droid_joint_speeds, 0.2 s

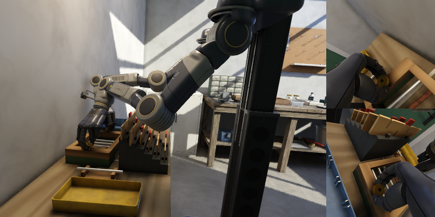R joints -18 62 32 23 2 -103 -123, 539 -25 82, 0 0 -100, -65 76 0, 22, tips 15 28 124, 24 64 125, 6 65 125, -10 43 56, -22 42 51. L joints 10 43 -55 68 0 -111 111, 533 176 82, 0 0 -100, -17 -98 0, 21, tips 17 -28 124, 24 -65 126, 6 -64 125, -10 -43 56, -22 -42 51. Torso joints 655. Base. Camera 209 765 369, 9 -97 -21, -99 -10 7

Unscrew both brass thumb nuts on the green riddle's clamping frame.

[0.00, 0.00, 0.00, 0.00, 0.00, 0.00, 0.00, 0.93, -0.004, -0.019, 0.006, 0.000, 0.013, 0.008, 0.000, 0.010, 0.002, 0.000, 0.000, 0.000, 0.000, 0.000, 0.000, 0.00, 0.00, 0.00, 0.00, 0.00, 0.00, 0.00, 0.93, -0.010, 0.029, 0.010, 0.003, -0.016, 0.001, 0.001, -0.014, 0.008, 0.000, 0.000, 0.000, 0.000, 0.000, 0.000, 0.000, 0.000, 0.000, 0.00]
